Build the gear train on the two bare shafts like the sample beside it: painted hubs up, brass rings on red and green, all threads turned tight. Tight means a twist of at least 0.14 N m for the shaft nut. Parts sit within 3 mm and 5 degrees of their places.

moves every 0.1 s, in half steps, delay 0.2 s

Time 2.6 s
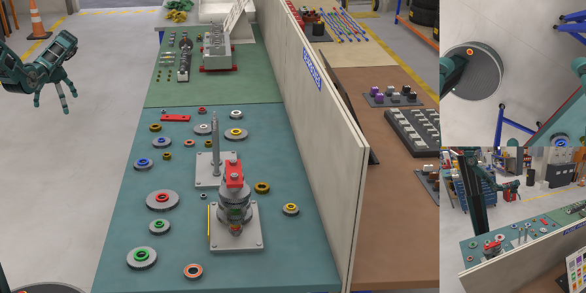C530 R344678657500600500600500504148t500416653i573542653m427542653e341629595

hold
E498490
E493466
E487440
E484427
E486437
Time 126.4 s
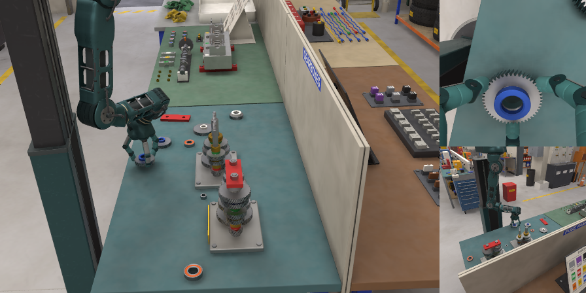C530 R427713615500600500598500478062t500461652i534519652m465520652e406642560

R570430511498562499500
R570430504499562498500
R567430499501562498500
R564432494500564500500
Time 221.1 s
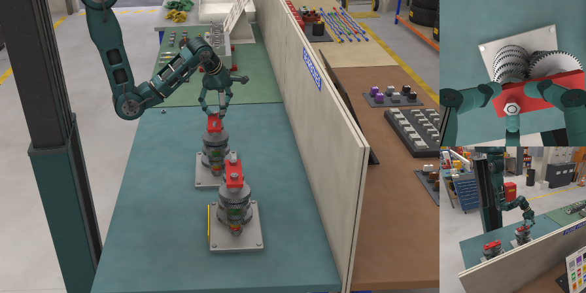C530 R493669610500600500431500428035t500476652i521512652m475514653e427644579

R474500511m502499500
R469498499m499501500
R466500490m498501501
R472502481i494497499
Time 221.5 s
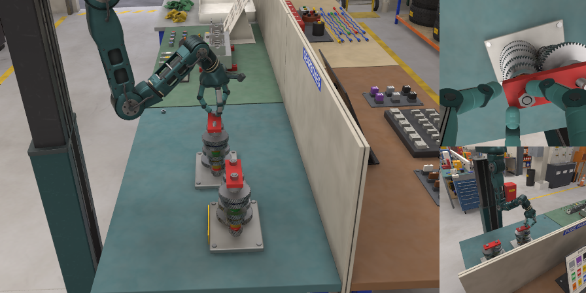C530 R489669613501600500431501428034t500476652i526515653m481511652e424645578

R484500476i494496499
R500500473
R513500472i499500500
R523502473i501501500
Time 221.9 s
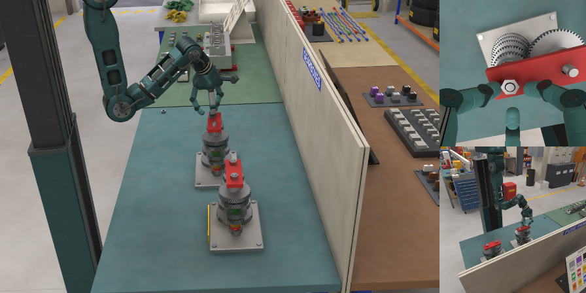C530 R485669608500600501431501428032t500474653i520512652m479512653e419645576

R527502479t500505499
R528500492t500507498
R527500508
R521500521t500501500
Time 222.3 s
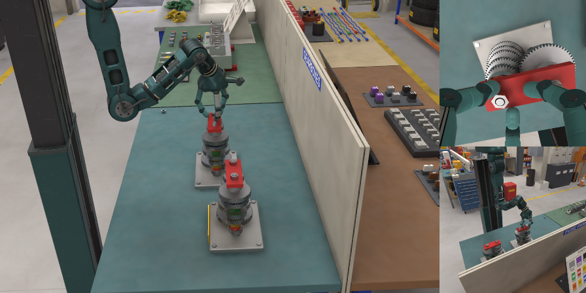C530 R491669605500600501431500428032t500476653i521512652m479512653e423645577

R512500531t500499500
R505500537
R496500532t500499500m506497498
R485500523
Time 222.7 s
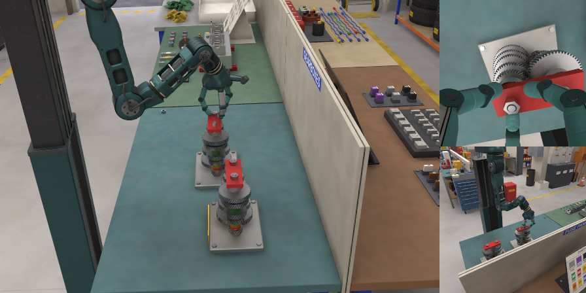C530 R493669610500600500431500428035t500476652i521512652m475514654e427644579

R474500511m502499499
R469500499m499500500
R466500490
R472502481i495497498
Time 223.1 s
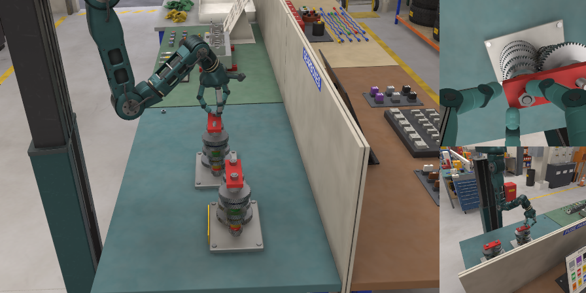C530 R489669613501600500431501428035t500476652i526515654m480512652e424645578

R484500476i494496498
R500500473
R513500472i499500500
R523502473
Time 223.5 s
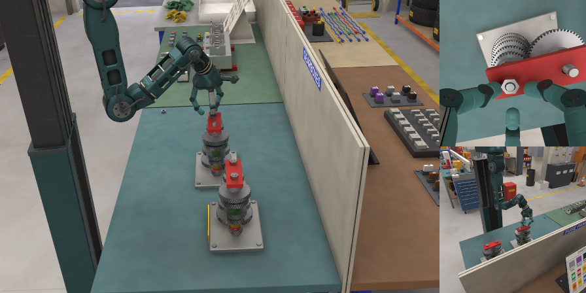C530 R486669608500600501431501428033t500473653i520512652m479512652e419645576

R527502479t500505499i501501501
R528500492t500506499
R527500506t500505498
R521500521t500501500
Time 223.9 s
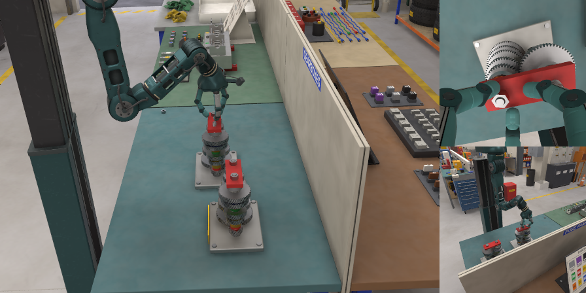C530 R491669605500600501431500428032t500476653i521512653m479512652e423645577

R512500531t500499500
R504500537m504498499
R496500532m506496498
R485500523m506496498
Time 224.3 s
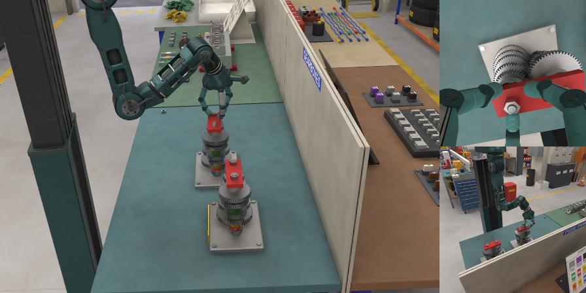C530 R493669610500600500431500428035t500476652i521512653m475515654e427644579

R474500511m502499500
R469500499
R466500490m499501500
R468502480i494497498
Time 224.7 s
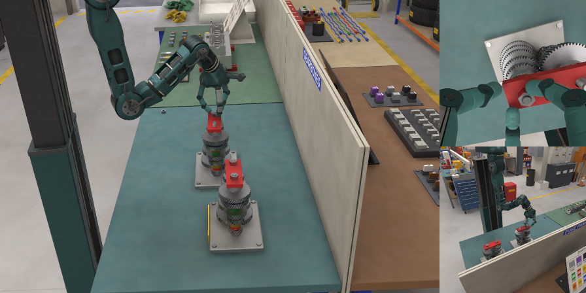C530 R489669612501600500431501428035t500476652i526515654m480512652e424645578

R482502476i494496498
R500500473i498499499
R513500472
R525500474
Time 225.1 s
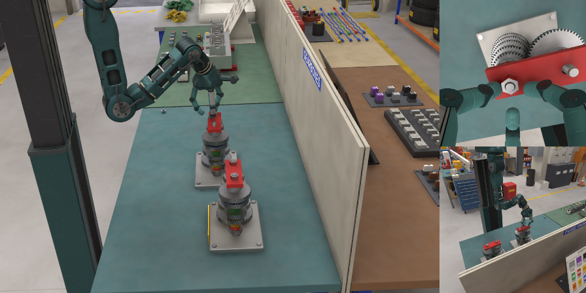C530 R485669608500600501431501428032t500474653i520512652m479512652e419645576

R529502482
R516502503t500507498
R503502524
R499500523t500501500
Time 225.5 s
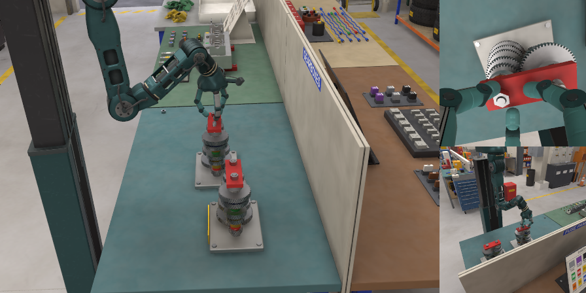C530 R490670606500600501431500428032t500476652i521512652m479512652e422645577

R498500512t500499500
hold
hold
hold
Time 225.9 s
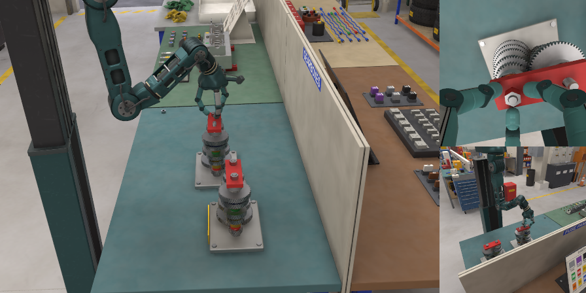C530 R490670609500600500431500428031t500476652i521512652m479512652e423645577

hold
hold
R500500500
R501500498
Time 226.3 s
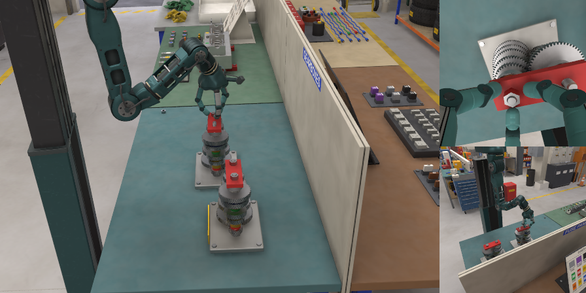C530 R490670609500600500431500428032t500476652i520512652m479512652e423645577

hold
hold
R500500500500494500500
R500500500500472500500t500502499i498499499m502499499
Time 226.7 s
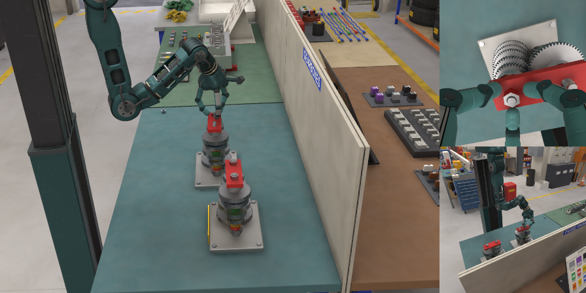C530 R490670608500600500431500428032t500476652i520512652m479512652e423645577

R500500500500448500500t500511496i486492494m514492494
R500500500500436500500t500521490i474485484m526485484
R502498501500434500500t500498501i501501501m499501501
R500498500500448500500t500502499i497498499m503498499
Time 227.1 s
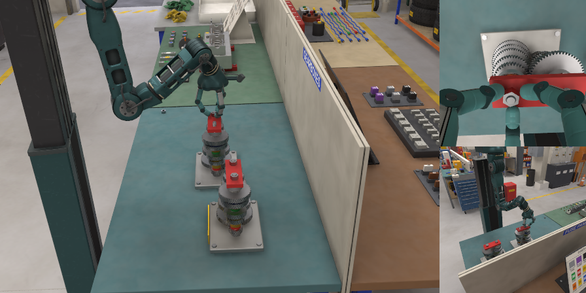C530 R490670608500600500458500409015t500482650i513507649m487508649e426644578

R500498500500466500500t500507497i492495496m509495496
R500500500500482500500t500505498i494497497m507496497
Rt500503500i497498499m503498499
Rt500501500i499500500m501500500
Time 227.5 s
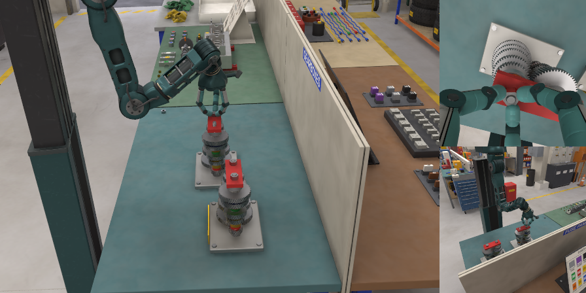C530 R490670608500600500486500401015t500482650i512507649m487508649e430644578

Rt500503499i497498499m503498499
Rt500512494i486492491m515491491
Rt500522487i474485480m526485480
Rt500526484i470483475m530482475
R500500500500502500500m530482474
R500502500499512502500t500527482i470483474m532482472
R500508500499522502500t500520486i472484475m529483475
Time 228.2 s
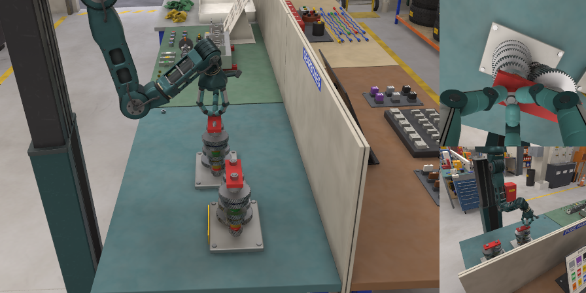C530 R490669608501600500486500401008t500487648i509505648m489506648e431644579

R500508500500532500500t500521486i471483474m530483474
R500508500500538500500t500521485i470483473m531482473
R500508500499540502500t500522485i470483472m531482472
R500508500499540502500t500523484i469482471m532482471
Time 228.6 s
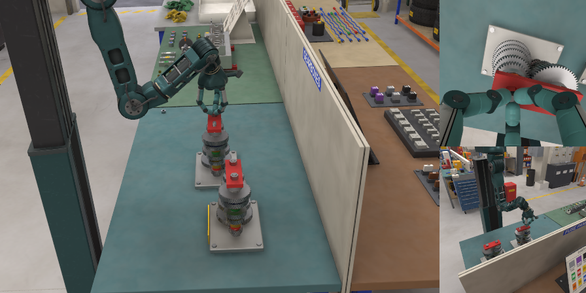C530 R490669608501600500468501405006t500489647i509505648m489506648e428644578

R502508501500538500500i469482470m533481469
R502508501500534500500t500524483i468482469
R502508501500530500500
R502508501499524502500
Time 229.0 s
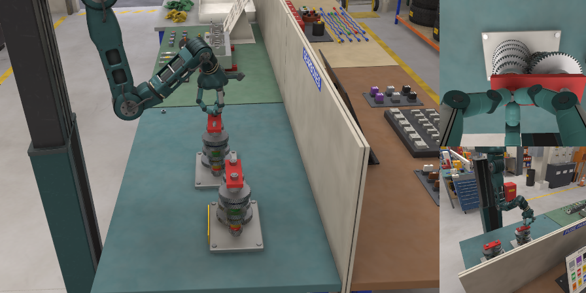C530 R489669608500600500444501417006t500489647i509505648m489506648e425644578

R502508501499516502500
hold
Ri467481468m534481468
hold
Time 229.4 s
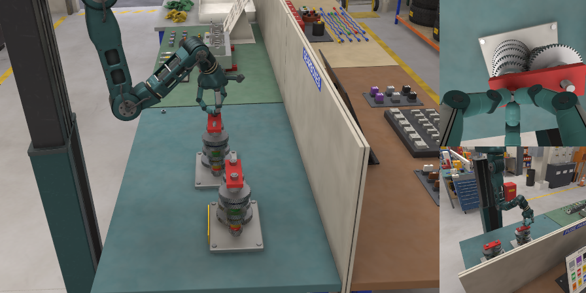C530 R489669608500600500435500424007t500489647i510505648m489506648e424645578

Ri468481469
Rt500516490i476486480m525485480
Rt500499500i495497497m506496497
Rt500487505i511506504m491505504
R502508501t500485506i514508505m488507505
Rt500482506i516509505m485508505
Rt500491502i507504502m492505502
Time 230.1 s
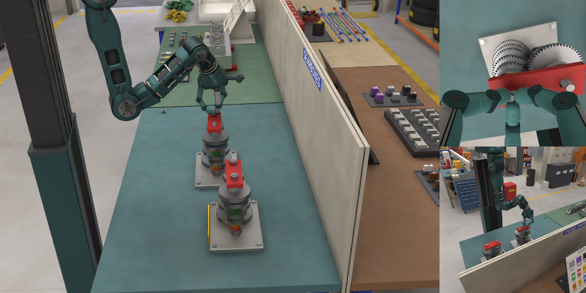C530 R489669608500600500434500425014t500484649i513508649m487508650e424645578

Rt500498500i501501500m498501500
hold
hold
Rt500502500
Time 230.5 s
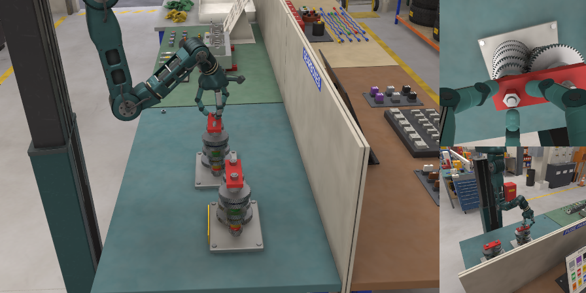C530 R490670608500600500433500426038t500472653i523513652m476514653e423645578

hold
R499502502
Rt500501500
hold
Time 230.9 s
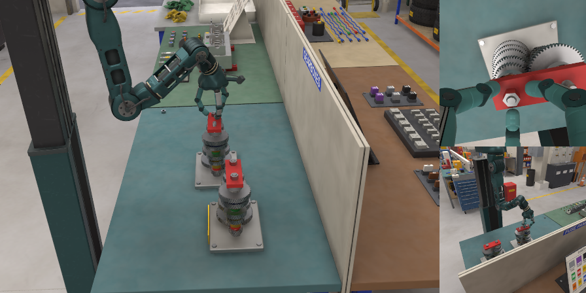C530 R490670609500600500433500426036t500474653i523513652m477513653e423645578

hold
R499478502t500501500m501499500
R498456506500498500500t500513495i485491493m516491493
R495454524500492500500t500524488i472484483m529483482
R485468542500486500500t500528485i467481477m533481476
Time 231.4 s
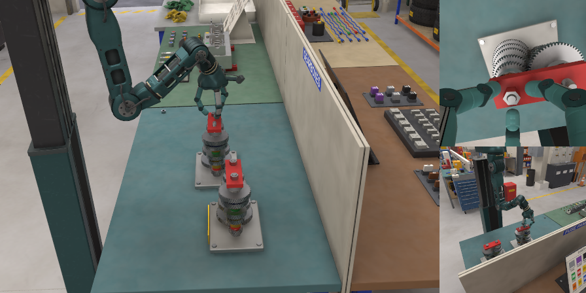C530 R489666609500600500433500426034t500475653i522513652m478513652e426644578

R471488567500476500500t500490505i511506507m489507507
R461504588501466502500
R457508602501462502500t500486506
R455506608500462500500
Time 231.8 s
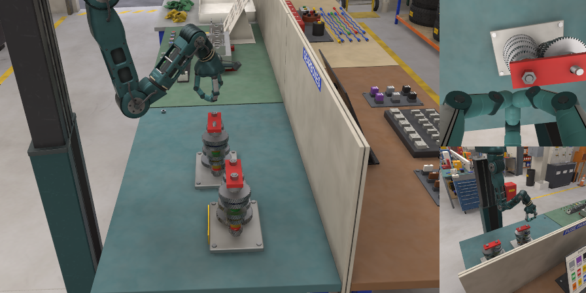C530 R485661620500600500445500417007t500487649i510506648m491505648e429644582

R452504609502462501500
R452504609502460501500
R451506606502460501500
R449508606502462501500
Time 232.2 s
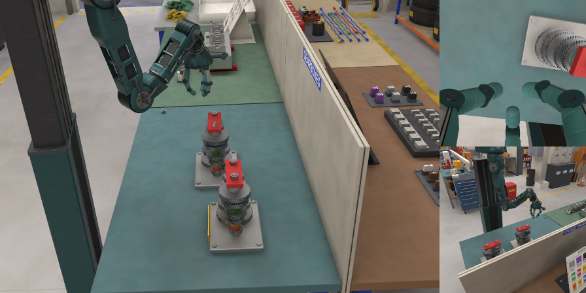C530 R475663644499600500471499404028t500477652i519511653m481511653e432642590

R449506606502462501500
R449504606502462501500
R449504608502462501500
R447504607502462501500
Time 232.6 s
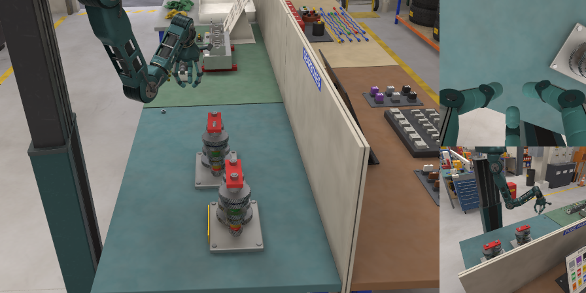C530 R463664667500600499500499400029t500477652i520511653m481511653e434639603

R447504605502464501500
R445502605502464501500
R446502603502464501500
R445500600502464501500
